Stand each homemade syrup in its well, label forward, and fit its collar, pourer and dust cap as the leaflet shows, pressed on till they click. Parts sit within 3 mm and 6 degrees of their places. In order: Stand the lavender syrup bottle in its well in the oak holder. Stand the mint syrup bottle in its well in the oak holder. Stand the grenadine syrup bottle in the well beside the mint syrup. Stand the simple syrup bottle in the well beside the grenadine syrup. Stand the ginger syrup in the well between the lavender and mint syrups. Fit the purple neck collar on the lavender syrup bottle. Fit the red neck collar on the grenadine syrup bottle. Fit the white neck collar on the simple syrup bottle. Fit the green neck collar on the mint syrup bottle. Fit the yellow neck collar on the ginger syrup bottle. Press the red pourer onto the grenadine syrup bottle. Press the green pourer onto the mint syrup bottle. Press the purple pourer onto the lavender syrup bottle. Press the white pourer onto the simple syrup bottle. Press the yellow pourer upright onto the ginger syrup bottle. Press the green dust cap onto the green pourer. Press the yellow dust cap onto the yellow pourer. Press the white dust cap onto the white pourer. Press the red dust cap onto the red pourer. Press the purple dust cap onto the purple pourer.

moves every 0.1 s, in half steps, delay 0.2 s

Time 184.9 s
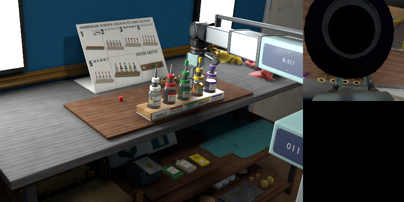C522 R552628615500600500434500425026e560569592

R500524500
R500516500
hold
hold
R500500500500500500475
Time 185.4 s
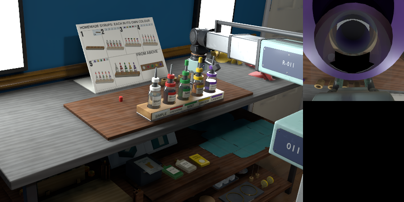C522 R552634615500600500434500425026e561574592

hold
hold
hold
hold
hold
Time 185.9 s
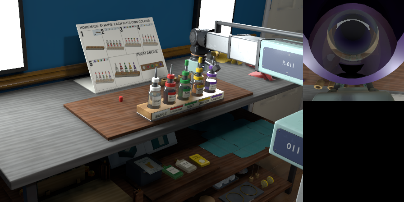C522 R552634615500600500434500425014e561575592

R500498500
R500488500
R499474498
R494456494
R491442489
R490446487
